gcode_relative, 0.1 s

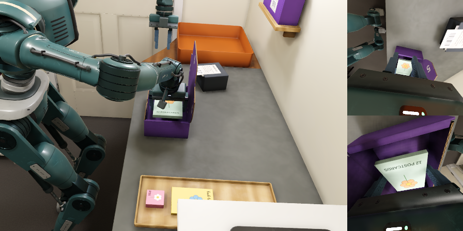R 467 -48 70, 3 33 -94, -100 7 -1, 104. L 446 200 194, -2 -25 -97, 100 -7 0, 36. Base. Camera 399 -955 738, 8 79 -61, 100 -5 7

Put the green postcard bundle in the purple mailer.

T1 G91 G1 X0.0 Y0.0 Z-14.0 A0.0 B0.0 C0.0 S98.5
